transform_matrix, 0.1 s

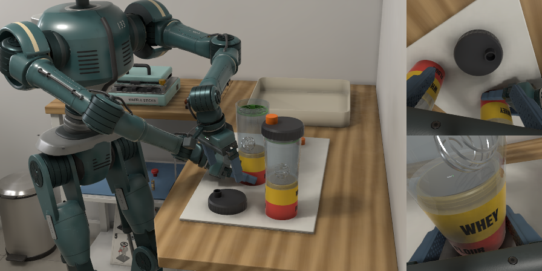R 477 219 30, 67 64 -38, 69 -72 1, 77. L 539 51 122, 4 27 -96, -98 18 1, 110. Base. Camera 1564 -962 799, -68 63 -38, 68 73 -3
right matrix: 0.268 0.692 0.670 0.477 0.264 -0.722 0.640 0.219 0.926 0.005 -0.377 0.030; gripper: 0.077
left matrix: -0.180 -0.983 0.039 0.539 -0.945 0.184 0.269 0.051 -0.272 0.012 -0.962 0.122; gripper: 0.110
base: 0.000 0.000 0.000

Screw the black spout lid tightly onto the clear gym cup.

right matrix: 0.269 0.692 0.670 0.477 0.261 -0.722 0.641 0.219 0.927 0.002 -0.375 0.030; gripper: 0.073
left matrix: 0.006 -1.000 -0.005 0.538 -0.963 -0.007 0.270 0.050 -0.270 0.003 -0.963 0.093
